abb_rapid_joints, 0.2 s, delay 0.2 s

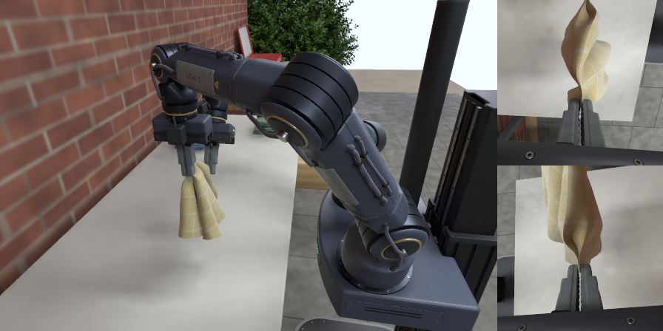R joints 24 57 78 91 -49 69 -31, 470 13 1061, -1 53 -85, 100 0 -2, 2. L joints 15 29 51 81 -38 92 -54, 470 153 1134, 0 0 -100, -100 1 0, 3. Torso joints 530. Base. Camera 214 729 1457, 19 -87 -46, -98 -19 -3
T_ROB_R: MoveAbsJ [24.3,56.7,77.9,91.3,-49.4,69.3,-31.3], vmax, fine, tool0;
T_ROB_R: g_MoveTo 2.4;
T_ROB_L: MoveAbsJ [14.7,28.8,50.7,81.2,-38.4,92.0,-53.6], vmax, fine, tool0;
T_ROB_L: g_MoveTo 2.7;
Set_torso [530.1];
Set_base [0.0,0.0,0.0];

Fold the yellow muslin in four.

T_ROB_R: MoveAbsJ [18.5,50.3,77.3,85.5,-46.4,79.8,-29.8], vmax, fine, tool0;
T_ROB_R: g_MoveTo 3.3;
T_ROB_L: MoveAbsJ [15.1,26.8,51.9,79.5,-35.3,94.0,-54.5], vmax, fine, tool0;
T_ROB_L: g_MoveTo 3.3;
Set_base [0.2,0.2,0.0];
